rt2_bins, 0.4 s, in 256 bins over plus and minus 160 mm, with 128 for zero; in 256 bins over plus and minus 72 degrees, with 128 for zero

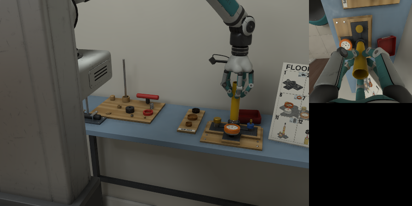R 566 -432 928, -1 0 -100, 48 -88 0, 25, tips 0 -21 146, 20 -7 146, 12 17 146, -12 16 146, -20 -7 146. Base. Camera -592 -443 1356, 89 26 -38, 27 -96 -2

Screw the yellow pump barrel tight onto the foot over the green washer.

0 129 127 127 128 128 48 239 128 128 128 128 128 128 128 128 128 128 128 128 128 128 128 128 128 128
